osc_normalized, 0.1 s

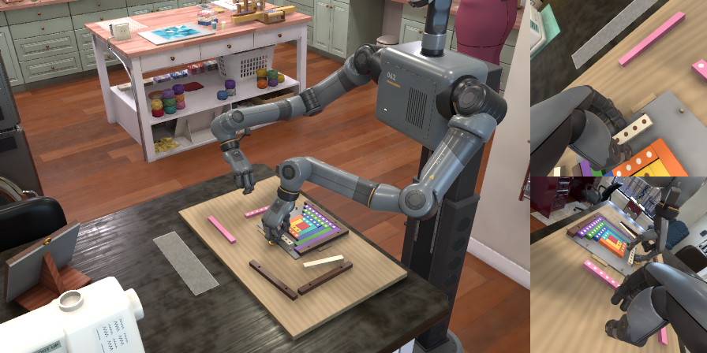R 522 -299 74, 0 3 -100, -1 100 3, 23, tips 16 27 124, 25 67 124, 6 67 124, -13 40 67. L 523 -53 46, -31 -4 -95, -94 -10 31, 24, tips 16 -26 123, 25 -67 125, 6 -67 125, -13 -40 66. Base. Camera 1130 1016 997, -40 -76 -52, -88 48 -2

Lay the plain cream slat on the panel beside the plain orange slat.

[0.000, 0.000, 0.000, 0.000, 0.000, 0.000, 0.52, 0.000, 0.000, 0.000, 0.000, 0.000, 0.000, 0.000, 0.000, 0.000, 0.000, 0.000, 0.000, -0.035, -0.013, 0.004, 0.000, 0.000, 0.000, 0.50, 0.000, 0.000, 0.000, 0.000, 0.000, 0.000, 0.000, 0.000, 0.000, 0.000, 0.000, 0.000, 0.000, 0.000, 0.000]
